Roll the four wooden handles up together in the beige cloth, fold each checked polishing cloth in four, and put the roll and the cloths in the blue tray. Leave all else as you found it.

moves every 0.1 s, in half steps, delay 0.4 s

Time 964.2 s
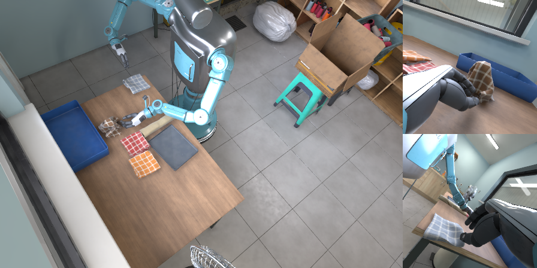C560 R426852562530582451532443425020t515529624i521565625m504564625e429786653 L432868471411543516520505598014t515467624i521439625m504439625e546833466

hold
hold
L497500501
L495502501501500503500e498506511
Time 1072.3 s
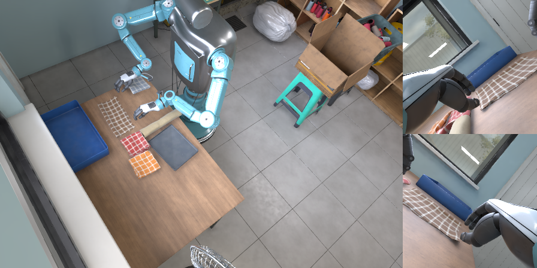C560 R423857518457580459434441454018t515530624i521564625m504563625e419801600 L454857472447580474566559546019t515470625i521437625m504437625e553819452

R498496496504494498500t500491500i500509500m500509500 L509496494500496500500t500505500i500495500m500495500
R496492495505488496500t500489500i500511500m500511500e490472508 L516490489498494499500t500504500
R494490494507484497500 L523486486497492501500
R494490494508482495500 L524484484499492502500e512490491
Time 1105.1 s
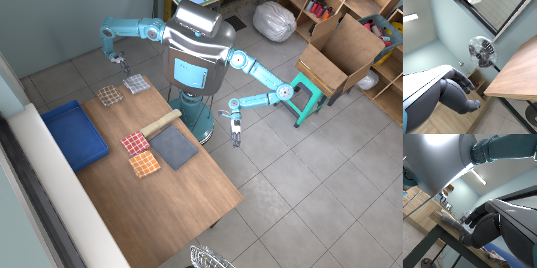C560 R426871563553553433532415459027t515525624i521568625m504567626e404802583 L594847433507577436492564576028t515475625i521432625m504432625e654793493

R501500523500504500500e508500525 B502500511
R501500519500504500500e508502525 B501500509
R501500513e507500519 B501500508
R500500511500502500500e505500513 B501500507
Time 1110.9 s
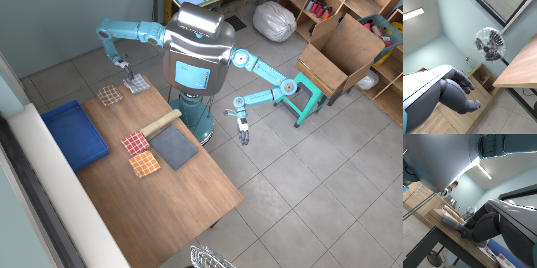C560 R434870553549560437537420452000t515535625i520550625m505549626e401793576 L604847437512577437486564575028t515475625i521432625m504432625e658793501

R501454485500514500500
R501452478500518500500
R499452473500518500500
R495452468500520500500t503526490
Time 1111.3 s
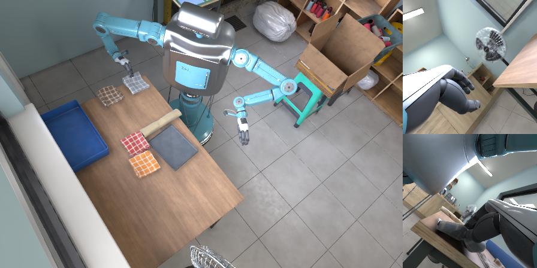C560 R435861552545564438537423448000t515535625i520550625m505549626e399781574 L604847437512577437486564575028t515475625i521432625m504432625e658793501

R492452465499522498500
R487456464499524498500
R485458463498526501500
R480458461498528501500
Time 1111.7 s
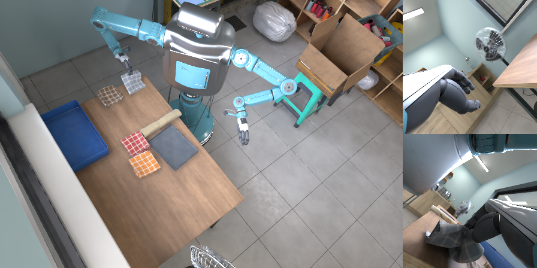C560 R434850547536565433531424443000t515535625i520550625m505549626e399771572 L604847437512577437486564575028t515475625i521432625m504432625e658793501

R476460458500530500500
R471462455500530500500
R466462453498532501500
R463464450498534501500
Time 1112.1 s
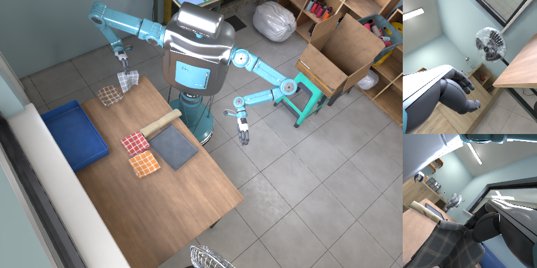C560 R431841538523564427519424439000t515535625i520550625m505549626e399762569 L604847437512577437486564575028t515475625i521432625m504432625e658793501

R460466448499534498500
R459470445499534498500
R456472443498534501500
R454474442499532503500
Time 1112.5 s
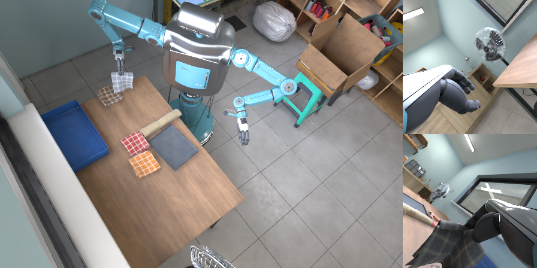C560 R423832528506564424505423436000t514535625i520550625m505549626e401753567 L604847437512577437486564575028t515475625i521432625m504432625e658793501

R452476438499532503500
R449478435498532501500
R447480434496532501500
R445482435498532501500
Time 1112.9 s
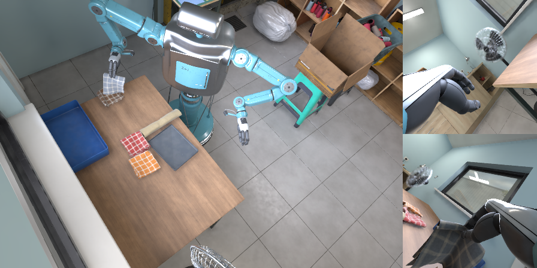C560 R413826516487564424488423437000t514535625i520550625m505549626e404746567 L604847437512577437486564575028t515475625i521432625m504432625e658793501

R445484435498530501500
R445486437499530503500
R446490439499530503500
R447494442499526503500
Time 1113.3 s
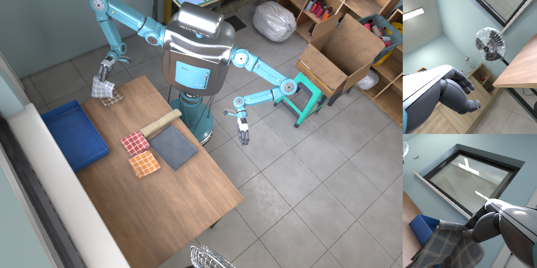C560 R402821503469563429475422443000t514535625i520550625m505549626e405744569 L604847437512577437486564575028t515475625i521432625m504432625e658793501

R447498447499524503500
R448498449497518503500
R451500452497514503500
R452500455499512503500
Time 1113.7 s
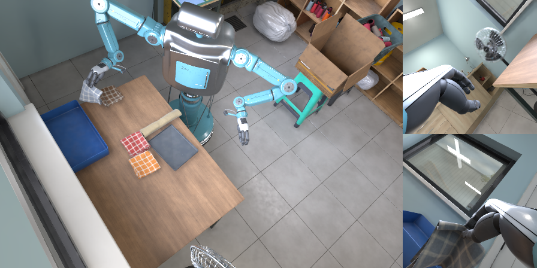C560 R389819489454562436463422450000t514535625i520550625m505549626e403751570 L604847437512577437486564575028t515475625i521432625m504432625e658793501

R455502457499510503500
R457502458497508503500
R459502462496508501500
R460502465498510501500
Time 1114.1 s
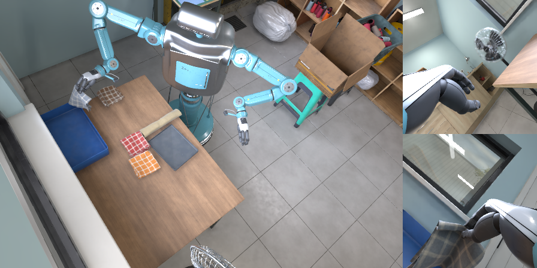C560 R377819478445560443458420456000t514535625i520550625m505549626e399762569 L604847437512577437486564575028t515475625i521432625m504432625e658793501

R463502467499510503500
R464502466499508503500
R465502468499506503500
R466504470498506501500
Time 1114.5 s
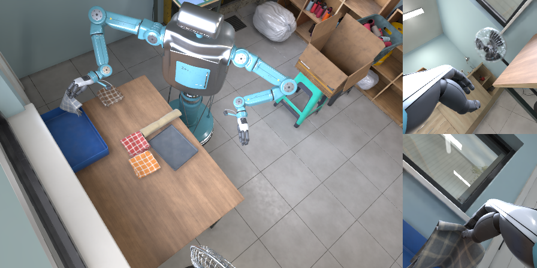C560 R369819470441559445456419460000t514535625i520550625m505549626e398774568 L604847437512577437486564575028t515475625i521432625m504432625e658793501

R469504473498506501500
R481502483
hold
hold
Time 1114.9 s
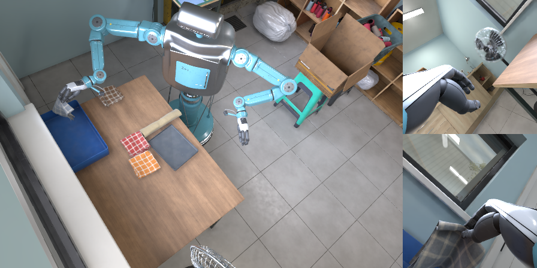C560 R361819464437558448455419463000t514535625i520550625m505549626e398786565 L604847437512577437486564575028t515475625i521432625m504432625e658793501

hold
hold
hold
hold
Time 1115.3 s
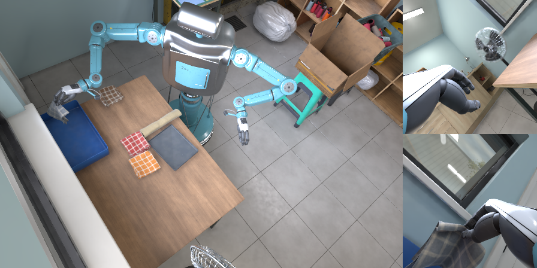C560 R357820461436557449455418465000t514535625i520550625m505549626e398790564 L604847437512577437486564575028t515475625i521432625m504432625e658793501

hold
hold
hold
hold
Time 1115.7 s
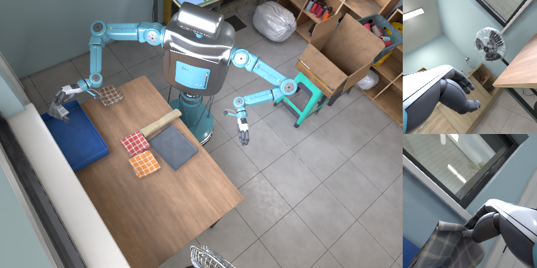C560 R358820461436557449455418465000t514535625i520550625m505549626e398790564 L604847437512577437486564575028t515475625i521432625m504432625e658793501

hold
hold
R492504494500502500500
R483508489
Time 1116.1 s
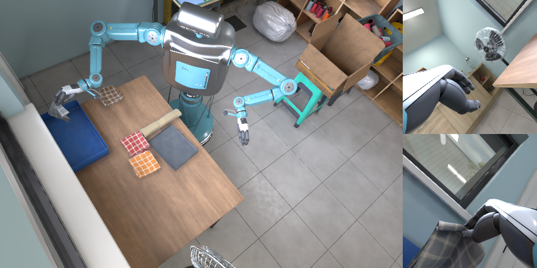C560 R358820461436557449455418465000t514535625i520550625m505549626e398790564 L604847437512577437486564575028t515475625i521432625m504432625e658793501

R478510487500502500500
R478512487
R478514485
R475518483501502502500
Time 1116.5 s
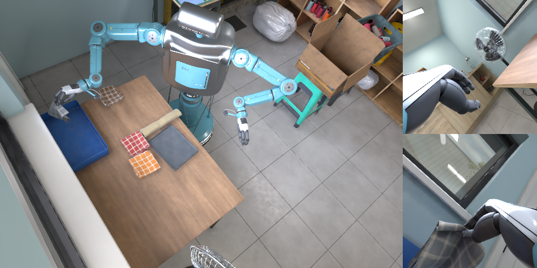C560 R356820460436557450454418465000t514535625i520550625m505549626e399792563 L604847437512577437486564575028t515475625i521432625m504432625e658793501

R475520483
R476524481500502500500
R476528481
R476532481
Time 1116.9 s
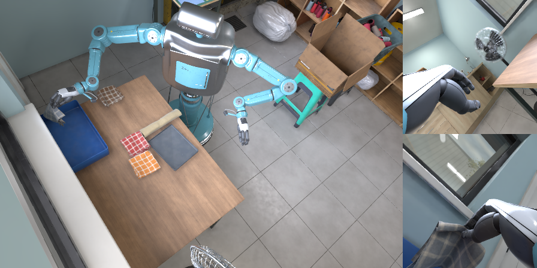C560 R350824456435557451454418465000t514535625i520550625m505549626e400798559 L604847437512577437486564575028t515475625i521432625m504432625e658793501

R477534483
R477534483
R477532483
R477530483
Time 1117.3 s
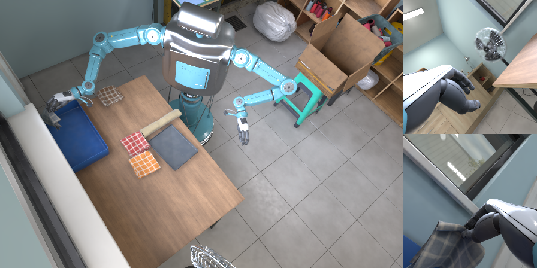C560 R345830452434557451454418466000t514535625i520550625m505549626e402805554 L604847437512577437486564575028t515475625i521432625m504432625e658793501

R477526483
R478522480
R481520483498500501500
R488520490
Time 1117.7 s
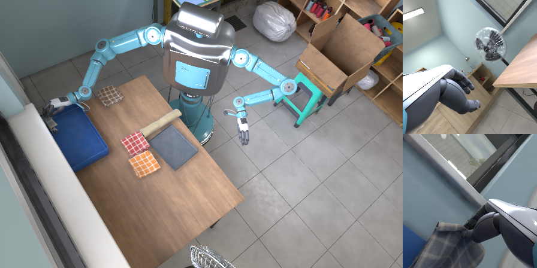C560 R341836449434557451454418465000t514535625i520550625m505549626e405811547 L604847437512577437486564575028t515475625i521432625m504432625e658793501

R492522494
R495520498
R499514498
hold
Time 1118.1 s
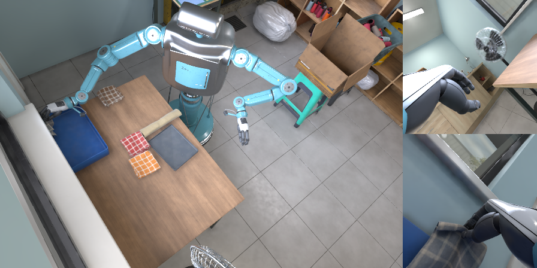C560 R336841445434557451454418466000t514535625i520550625m505549626e409814540 L604847437512577437486564575028t515475625i521432625m504432625e658793501

hold
hold
hold
hold
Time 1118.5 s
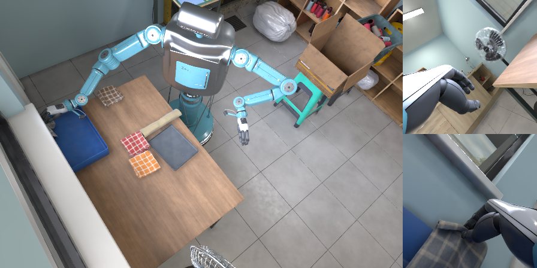C560 R335844445434557451454418466000t514535625i520550625m505549626e410815538 L604847437512577437486564575028t515475625i521432625m504432625e658793501

R501496502498492501500
R502492506497486499500
R503490509497482499500
R505490509496480499500
R505490509496478499500
R507490508496478499500
R508488510497478497500
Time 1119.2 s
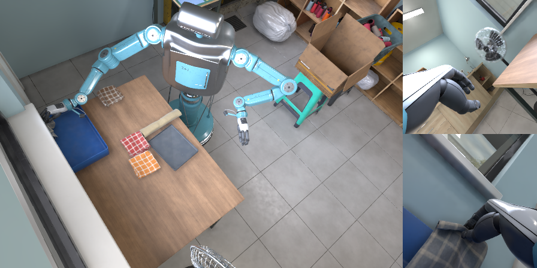C560 R336843445438557446456418464000t514535625i520550625m505549626e408814542 L604847437512577437486564575028t515475625i521432625m504432625e658793501

R511490513501476496500
R514488516504472494500
R516488515506472492500
R516488515510474488500
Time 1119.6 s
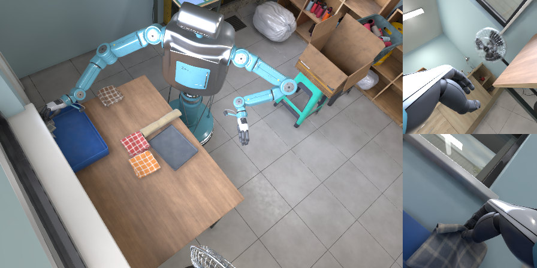C560 R338841447447555435462416460000t514535625i520550625m505549626e405810547 L604847437512577437486564575028t515475625i521432625m504432625e658793501

R518490515517474488500
R516492515521478486500
R515494512524484485500
R510496505529494485500
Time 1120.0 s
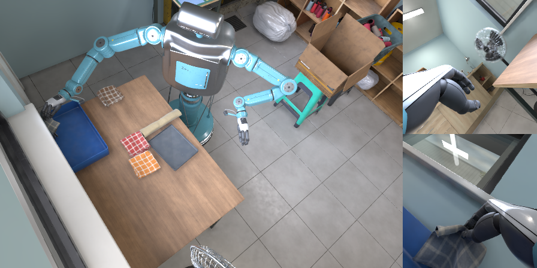C560 R341839449464560428467420450000t514535625i520550625m505549626e401802552 L604847437512577437486564575028t515475625i521432625m504432625e658793501

R504498501530502489500
R499500498527514492500
R498500494522522496500
R499504490515524501500
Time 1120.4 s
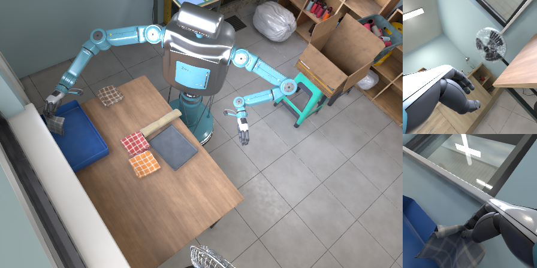C560 R345838452480574436468433433000t514535625i520549625m505549626e398791554 L604847437512577437486564575028t515475625i521432625m504432625e658793501

R496504489510524505500
R492504490505526507500
R491502493498526511500
R494504494492524513500
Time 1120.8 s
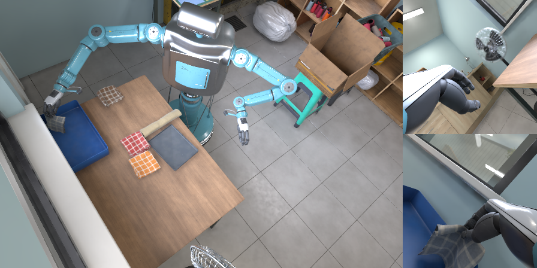C560 R345838452477585453457447427000t514535625i520549625m505549626e398790553 L604847437512577437486564575028t515475625i521432625m504432625e658793501

R494504494490524514500
R495502493490520512500
R498502494488516513500
R499504498486512514500
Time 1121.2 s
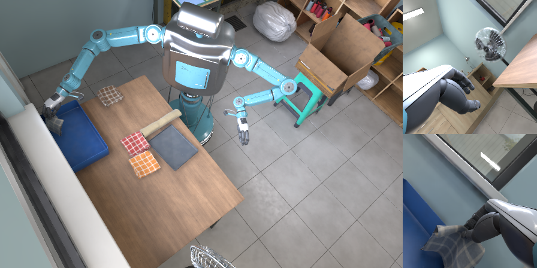C560 R343839451464584459447446435000t514534625i520549625m505549626e400798552 L604847437512577437486564575028t515475625i521432625m504432625e658793501

R499506498485510512500
R499504498487510511500
R499504498489512510500
R499502498492508507500
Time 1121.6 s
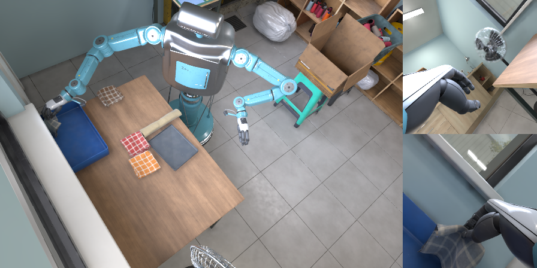C560 R342839450451576458444435448000t514534625i520549625m505550626e403807550 L604847437512577437486564575028t515475625i521432625m504432625e658793501

hold
R500500500499500503500
hold
hold
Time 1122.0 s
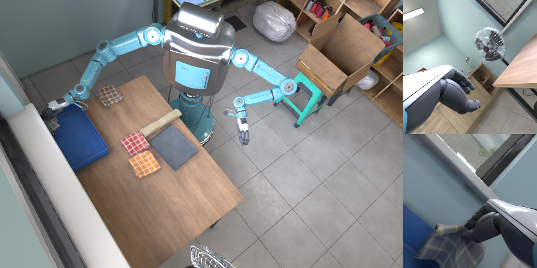C560 R341840449442568456446427459000t514535625i520549625m505550626e407813548 L604847437512577437486564575028t515475625i521432625m504432625e658793501

hold
hold
hold
hold
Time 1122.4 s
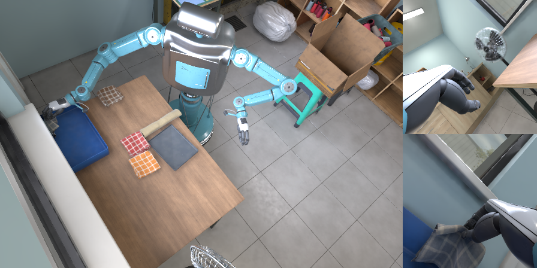C560 R341840449441567455447426460000t514535625i520549625m505550626e407814548 L604847437512577437486564575028t515475625i521432625m504432625e658793501

R494506496
R490514491500502500500
R495516493501502497500
R503510501
R513506512503500497500
R524504519502500495500
R530504523504500494500
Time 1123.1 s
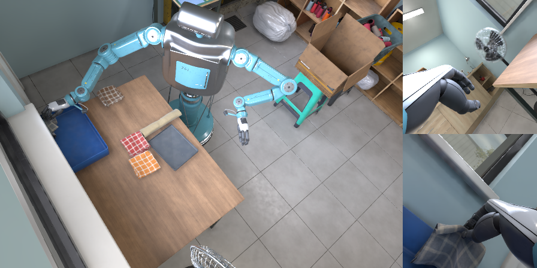C560 R340842448441567456446426460000t514535625i520549625m505550626e408815546 L604847437512577437486564575028t515475625i521432625m504432625e658793501

R530506525506500494500
R530508525506500492500
R530510523507500489500e486474526
R530512523509500488500
